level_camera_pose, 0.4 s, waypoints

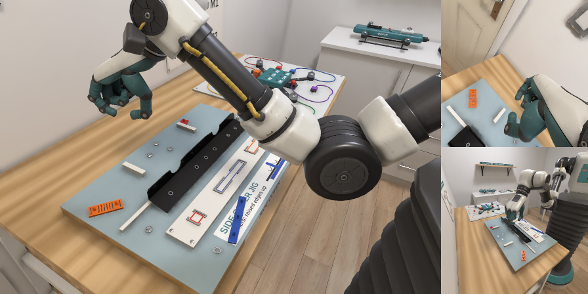R -160 272 432, 0 100 -1, -98 1 22, 14, tips 17 26 106, 17 68 108, 6 43 74, -10 40 66, -21 39 59. Base. Camera 459, 2 61 80, 100 -4 0
R460568358500600499402501522014t500500500i500500500m500500500r500500500l500500500 B500500500

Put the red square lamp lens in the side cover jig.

R470586392499600494402500522014t500501499m500501500l501500500
